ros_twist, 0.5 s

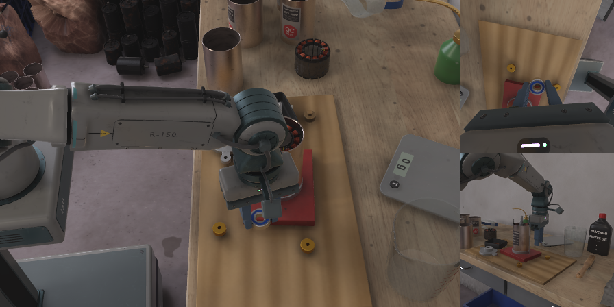R 553 -243 119, 0 0 -100, -99 -17 0, 33. Camera 502 -737 868, 2 65 -76, 99 -10 -6

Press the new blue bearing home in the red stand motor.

twist: {linear: {x: 0.048, y: 0.120, z: 0.201}, angular: {x: 0.01, y: 0.00, z: 1.12}}
gripper: {position: 0.000}
